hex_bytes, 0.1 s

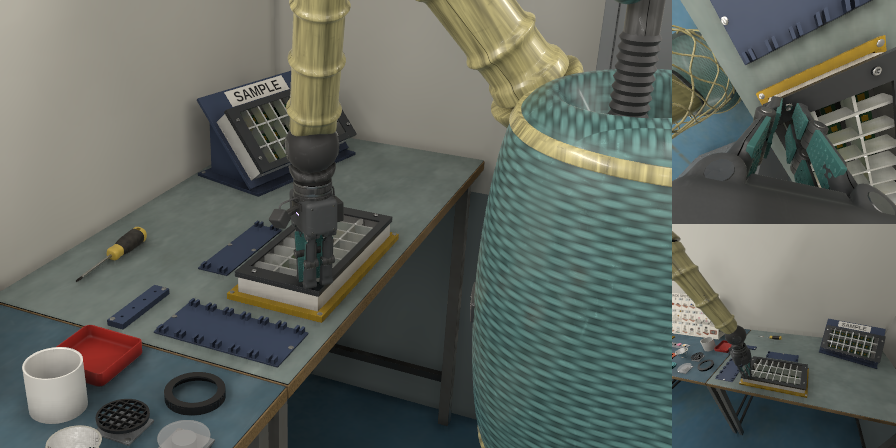R -24 718 1354, 3 100 1, -42 0 91, 17. Base. Camera 790, 1 42 91, 100 -2 0

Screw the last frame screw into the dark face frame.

8038277F97EC7F9557CBC800800800
